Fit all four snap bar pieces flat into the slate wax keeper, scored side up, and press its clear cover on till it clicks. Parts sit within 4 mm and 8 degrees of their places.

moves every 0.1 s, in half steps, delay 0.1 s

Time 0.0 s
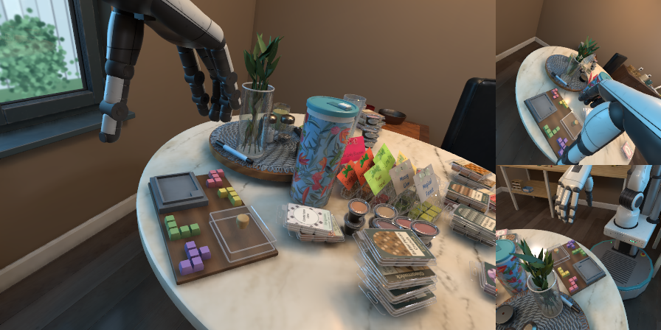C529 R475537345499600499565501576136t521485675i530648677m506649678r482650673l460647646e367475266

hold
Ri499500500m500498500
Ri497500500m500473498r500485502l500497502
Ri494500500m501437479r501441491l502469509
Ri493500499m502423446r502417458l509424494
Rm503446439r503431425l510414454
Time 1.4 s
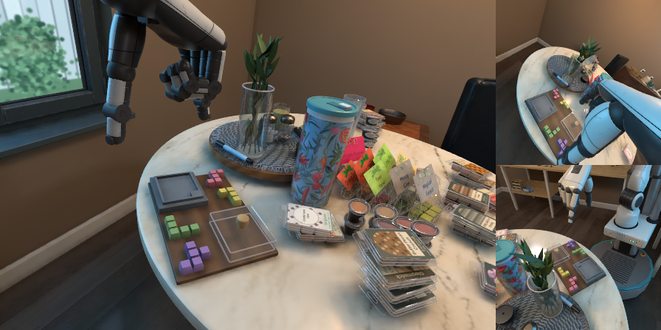C529 R476539347499600499560501580084t522493676i522635678m508562606r486557594l470555585e371474269

R533550539500464500500t500512500i500488500
R541562546502456501500t499512500i499488500
R543570552502450501500t500513500i500489500
R544570554502448501500t500512500i500489500
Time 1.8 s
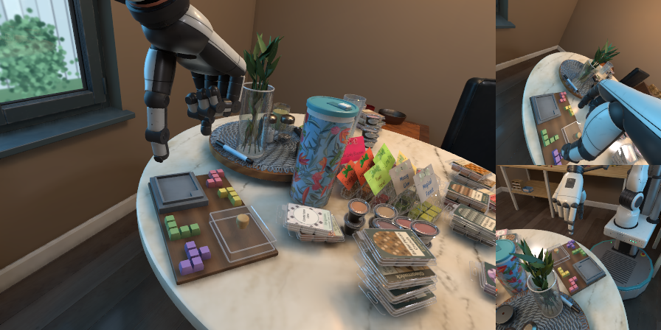C529 R484553357499600498529502596058t521511677i521618678m509562605r486557594l470555585e389472279

R541570555502448501500t500511500i500488500
R543572556502448501500t500510500i500495500
R542570554502450501500t500501500
R541564551503452499500t501508499i501490498m500500498r500501499l500501498
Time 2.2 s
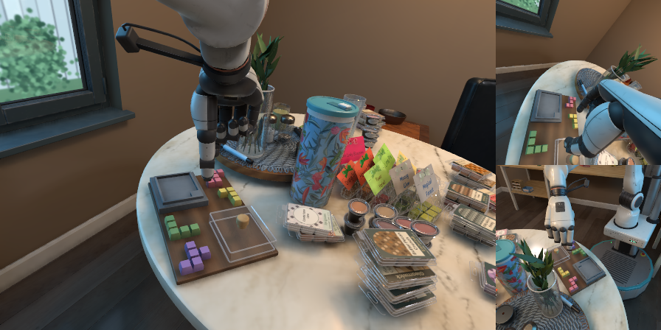C529 R493566368499600498494502600041t521523677i522609678m509562605r486557594l470555585e414478292

R535556544503456499500t500501500i500497500m500501500r500501500l500500499
R530548537502464501500m500500501
R522536529502474501500t500511499i500492499m500500499r500500498l501500499
R515526520503480499500t500502500i500501500m500500501r500500501l501500500
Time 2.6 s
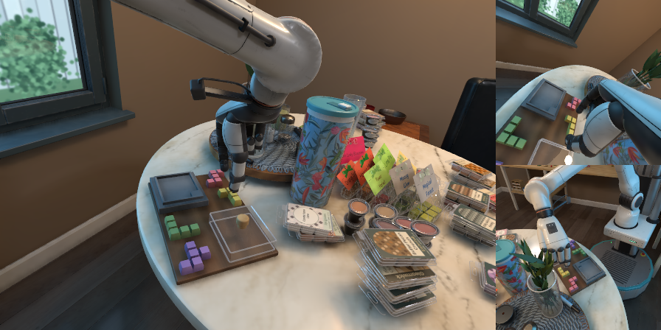C529 R501579378499600498462501593035t522526676i522604678m509562605r486557593l470555584e431489302

R508516512503488499500l500500501
Ri499506501l500500501
R500498500500500500500
hold
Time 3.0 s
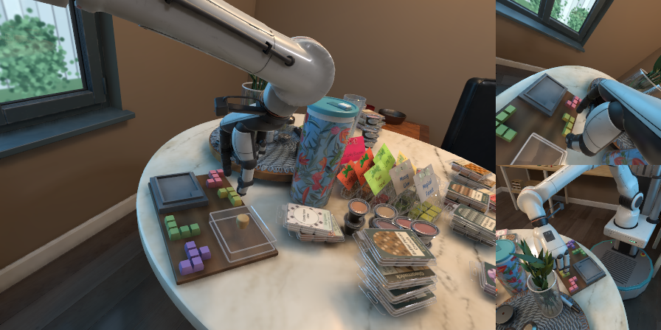C529 R502581380499600499457500590036t522527676i522606678m509562606r486557594l470555585e434491304

hold
R498506499
R497514501502500501500
R499524502
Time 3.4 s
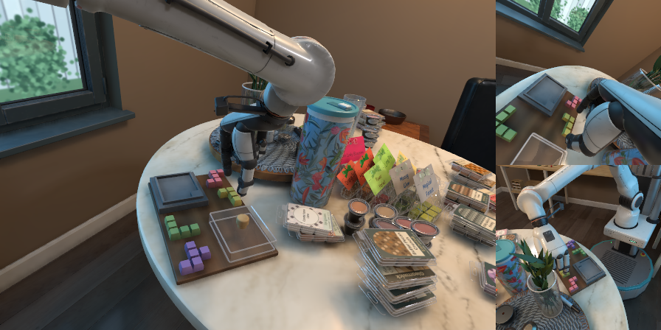C529 R502582380499600499457500590036t521527676i521607678m509562606r486557594l470555585e434492304

R500528500
R500526500503500499500
R498522499
R498518499
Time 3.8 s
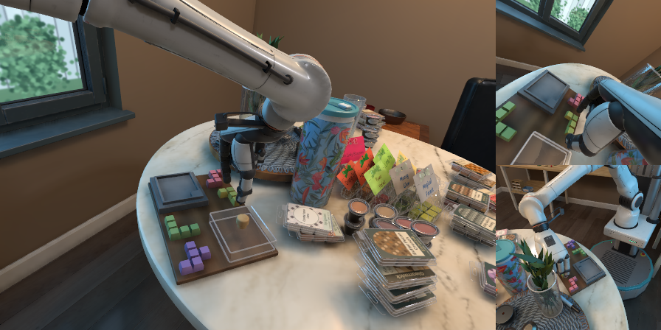C529 R502588380499600501457499590036t522527676i521607678m509562606r486557594l470555585e435493305

R498514499
R498506499500500500500
hold
hold
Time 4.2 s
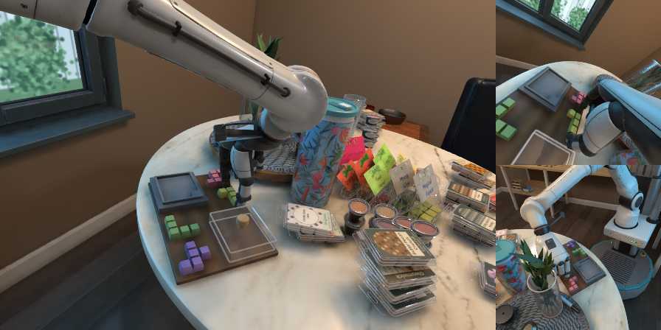C529 R502591380499600501457499590036t522527676i521607678m509562606r486557594l470555585e436493305

hold
hold
hold
R499496497
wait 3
Rt500504500i500496500
Rt500506500i500494500
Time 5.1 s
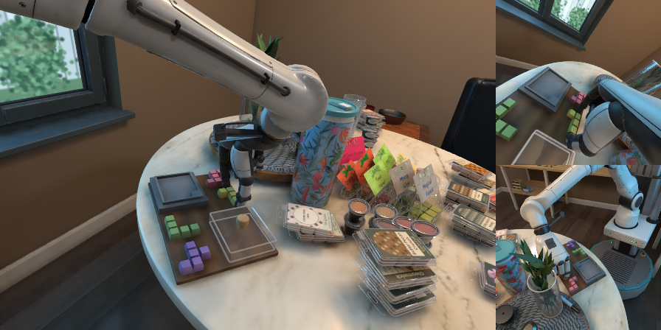C529 R502591380499600501457499590035t522527676i522606678m509562606r486557594l470555585e436493305

Ri500494500
Rt500499500i500494500
Rt500503500i500495499m500500499r499500499
Rt501510499i501490498m500500496r499500496l500501497
Rt501517497i501486497m500499495l501500496
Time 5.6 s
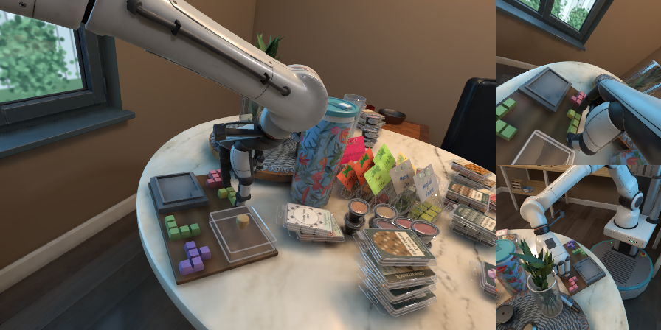C529 R502591380499600501457499590031t521529677i522601678m509562605r486557594l470555585e436493305

Rm500500495r500500496l501501496
Rt501517497i501485497m500500495r500500496l501501496
Rm500500496r500501496
R498498499m500500496r500501496l501501497
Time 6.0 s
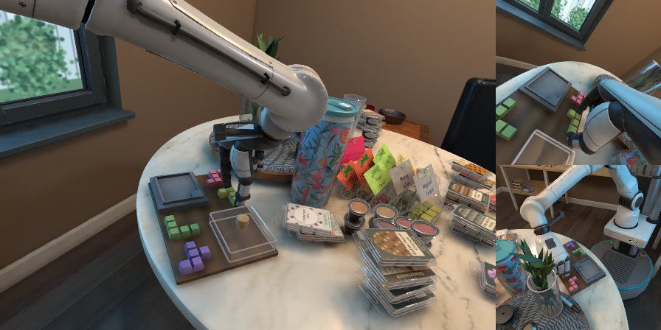C529 R502591380499600501457499590029t522531677i521601678m509562598r486557588l470557579e436493305

R498490499m500500496r500501496l500501497
R498480499m500500496r500501496l500501497
R498466499500504500500m500500496r500501496l500501497
R495460498500510500500
